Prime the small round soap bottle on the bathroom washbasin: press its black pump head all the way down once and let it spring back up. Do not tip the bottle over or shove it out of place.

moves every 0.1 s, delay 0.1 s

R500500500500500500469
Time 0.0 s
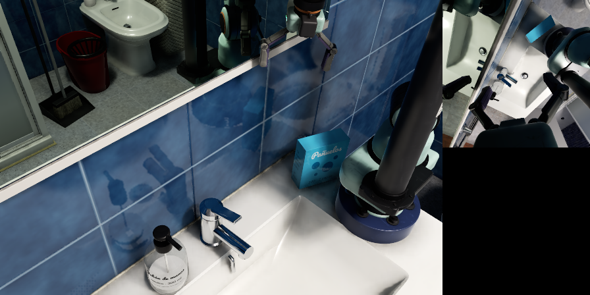C544 R529598405493600507600507500092e600545393

R495504492499500504500
R487509479497501510460
R477515466495501516460
R470519459494501519460
R466522457493501521460
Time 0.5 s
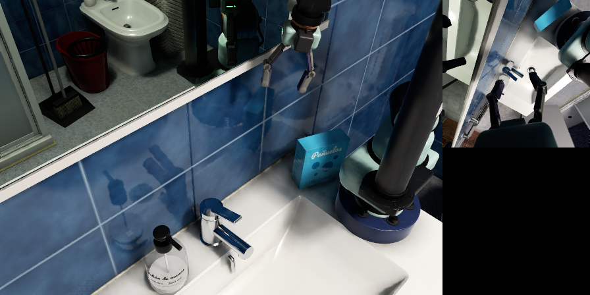C544 R522603395477597502597523498033e601545396

R464523457493502521465
R462523460493502522500
R460524462493502522500
R459525465493501522500
R457526467493501522500
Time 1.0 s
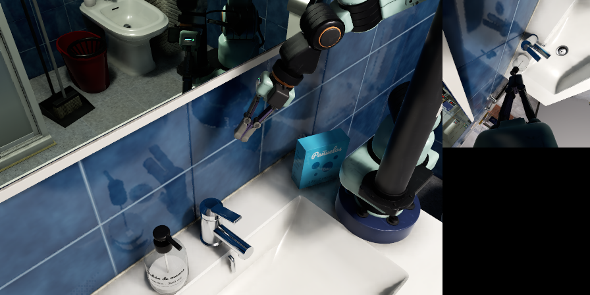C544 R505614376446584493584553491000e591544397

R457528470494501520500
R456529471495501516500
R457532473497501510500
R458534474
R462537477
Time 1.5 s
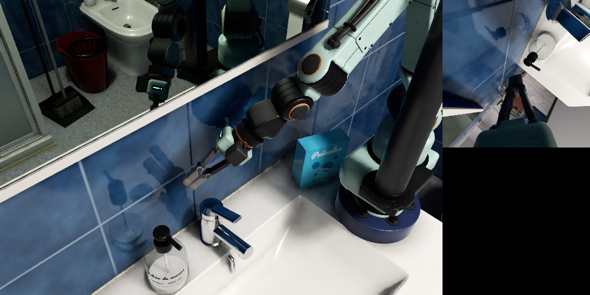C544 R485628363429570488571569485000e561547395

R468538482500500501500
R477535489
R486529494
R493520497
hold
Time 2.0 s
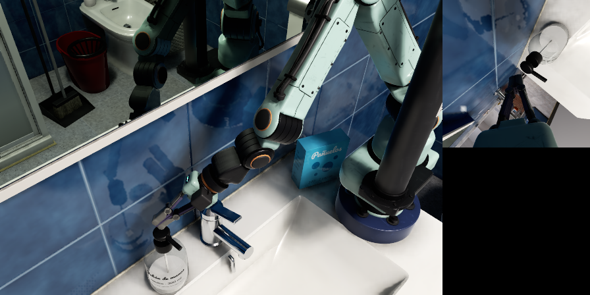C544 R475642357429569488570570485000e543556392

hold
hold
R499502500
R498508499
R498515498
R499521499
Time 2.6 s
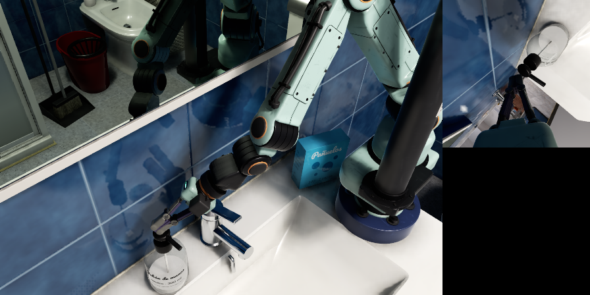C544 R475646357429569488570570485000e540558391

R501523499
R502522500
R502517500
R501515500
hold
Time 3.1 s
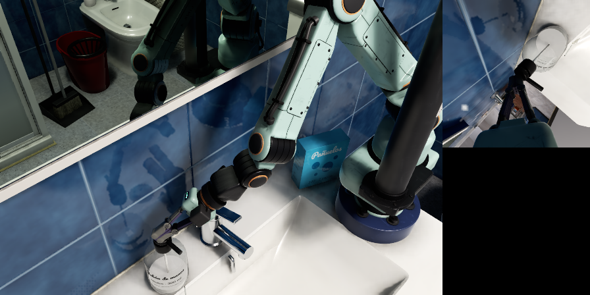C544 R475649357427568489568571485000e537561390

hold
R501515500
hold
hold
hold
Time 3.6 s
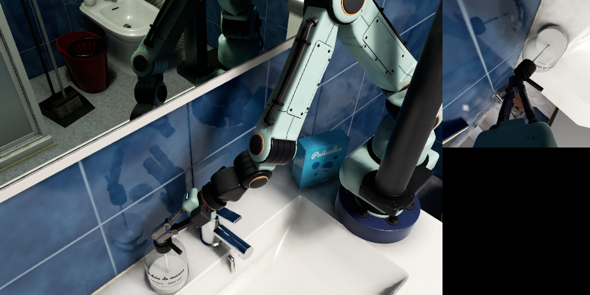C544 R475649357427567489568572485000e537561389

hold
hold
hold
hold
hold
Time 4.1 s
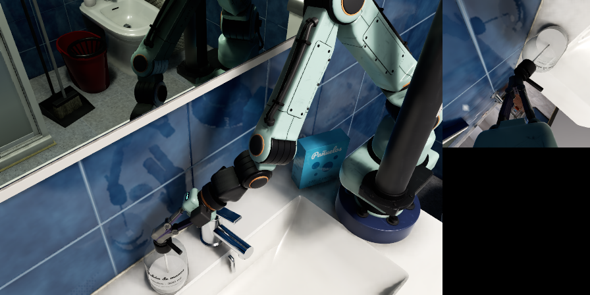C544 R475649357427567489568572485000e537561389

hold
hold
hold
R500505500
R500493500
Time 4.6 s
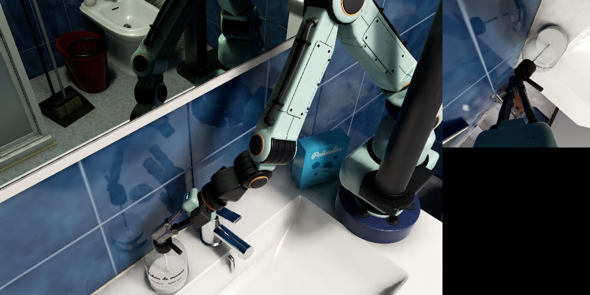C544 R475649357427567489568572485000e537561390

R501478500500500497500
R504467500500500496540
R511458500500500495540
R518454501501500493540
R522460502501499492540
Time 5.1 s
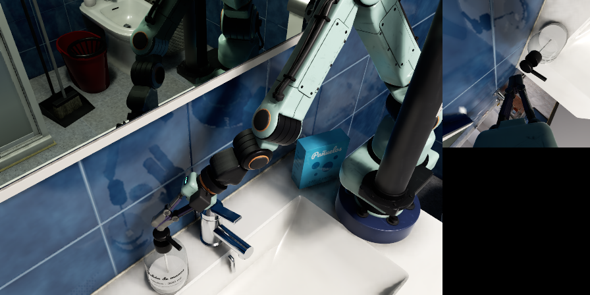C544 R477636357431572489572567485001e550552393

R522469502501499492540
R515482502501500495540
R507492500501500498540
R501498500500500500531
R500500500500500500500
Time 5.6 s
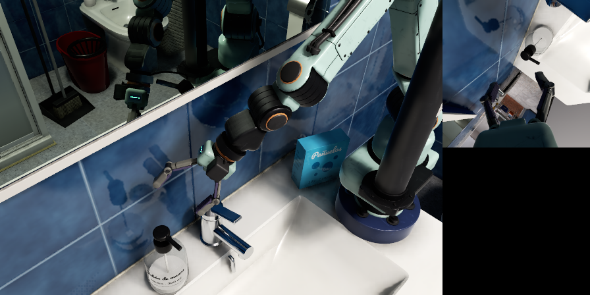C544 R484626357437577490578561487088e559547395

R500500500
hold
hold
hold
hold
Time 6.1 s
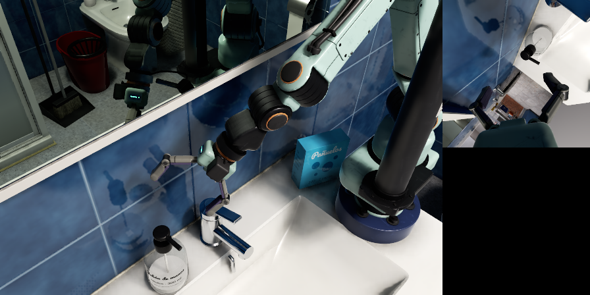C544 R484626357437577490578561487092e559547394

hold
hold
hold
hold
hold
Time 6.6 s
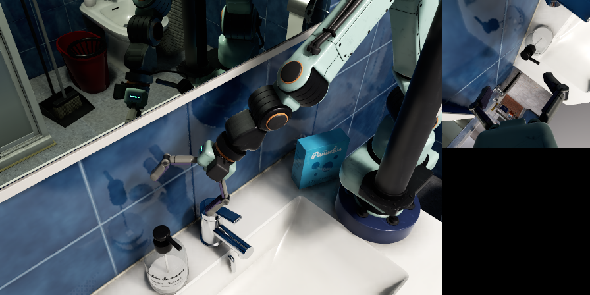C544 R484626357437577490578561487092e559547395

hold
hold
hold
hold
hold
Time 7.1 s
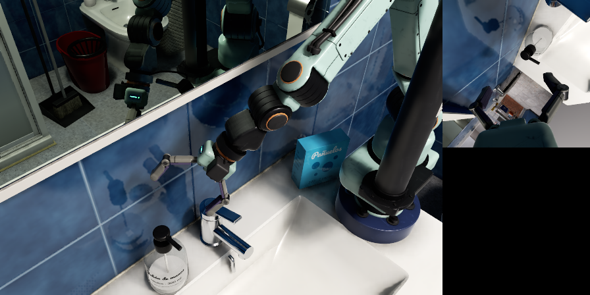C544 R484626357437577490578561487092e559547395

done
